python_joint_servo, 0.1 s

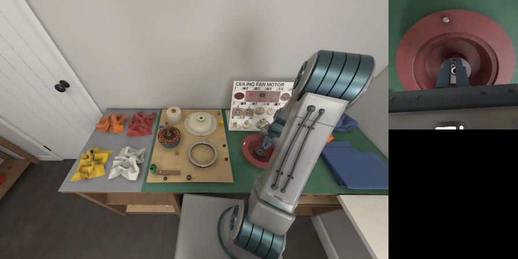R joints 18 32 -7 117 7 31 17, 468 -181 59, 0 0 -100, -73 -68 0, 8. Torso joints 530. Base. Camera 0 158 717, 64 7 -77, 10 -99 0
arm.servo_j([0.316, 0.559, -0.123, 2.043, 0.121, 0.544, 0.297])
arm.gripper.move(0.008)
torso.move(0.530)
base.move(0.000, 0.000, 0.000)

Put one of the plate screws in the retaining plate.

arm.servo_j([0.317, 0.564, -0.122, 2.044, 0.122, 0.538, 0.296])
arm.gripper.move(0.005)
